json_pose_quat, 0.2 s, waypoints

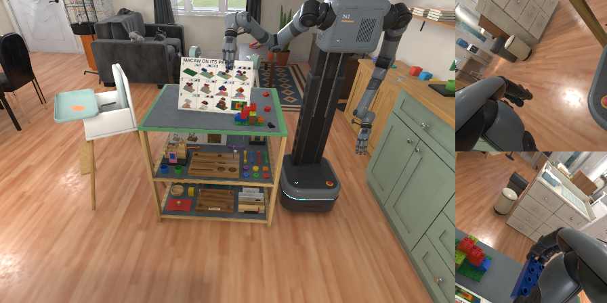R 154 -616 1089, -1 -1 -100, 98 -19 -1, 57, tips 17 10 124, 27 84 125, 6 84 124, -14 43 56. L 112 260 541, 19 14 -97, -85 52 -9, 96, tips 17 13 122, 29 -106 123, 6 -107 125, -18 -107 121. Base. Camera 1532 -633 1520, -81 1 -59, -1 100 2
{"right": {"position": [0.154, -0.616, 1.089], "rotation": [0.001, -0.770, -0.638, 0.008], "gripper": 0.057, "thumb": [0.017, 0.010, 0.124], "index": [0.027, 0.084, 0.125], "middle": [0.006, 0.084, 0.124], "ring": [-0.014, 0.043, 0.056]}, "left": {"position": [0.112, 0.260, 0.541], "rotation": [0.121, -0.489, 0.864, 0.014], "gripper": 0.096, "thumb": [0.017, 0.013, 0.122], "index": [0.029, -0.106, 0.123], "middle": [0.006, -0.107, 0.125], "ring": [-0.018, -0.107, 0.121]}, "base": [0.000, 0.000, 0.000]}

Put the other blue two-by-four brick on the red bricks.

{"right": {"position": [0.186, -0.587, 1.046], "rotation": [0.000, -0.736, -0.678, 0.003], "gripper": 0.043, "thumb": [0.020, 0.043, 0.117], "index": [0.026, 0.067, 0.123], "middle": [0.006, 0.068, 0.120]}}
